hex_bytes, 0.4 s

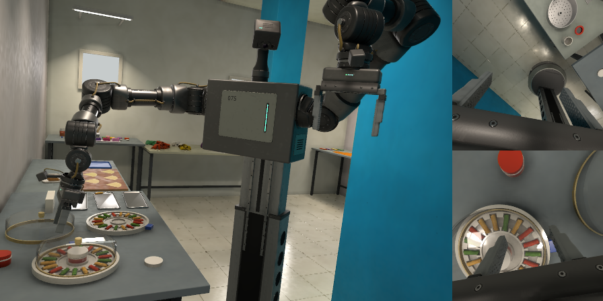R -473 406 1031, -21 97 -12, -50 0 87, 68. L 254 23 743, 0 100 0, -87 0 49, 110. Base. Camera 509, 1 13 99, 100 -9 0

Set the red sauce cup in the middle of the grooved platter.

C127CC9AF89E8FF5F2613800800800800800800000800800800
